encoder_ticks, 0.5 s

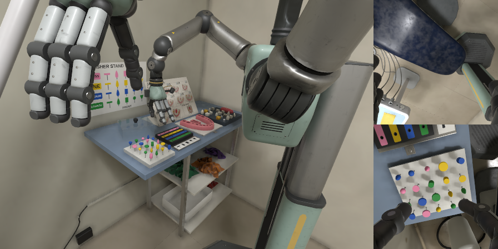R joints 125 24 -127 110 -59 25 26, 495 -130 189, -3 1 -100, -82 57 3, 57, tips 0 -39 145, 23 98 134, 0 35 147, -23 98 134. L joints 16 146 -3 112 -83 57 -164, 319 461 457, 0 0 -100, 0 -100 0, 126, tips 0 76 145, 23 -74 147, 0 -74 147, -23 -74 147. Torso joints 774. Base. Camera 164 676 520, 21 -90 -39, -97 -25 7
3474,2325,601,3297,1375,2332,2347,57,0,-39,145,23,98,134,0,35,147,-23,98,134,2235,3715,2018,3324,1100,2696,177,126,0,76,145,23,-74,147,0,-74,147,-23,-74,147,774,0,0,2048

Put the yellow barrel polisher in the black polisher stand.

3356,2332,607,3295,1420,2235,2591,28,0,-24,145,23,102,129,0,21,147,-23,102,129,2235,3715,2018,3323,1099,2697,176,126,0,76,145,23,-74,147,0,-74,147,-23,-74,147,773,0,0,2048
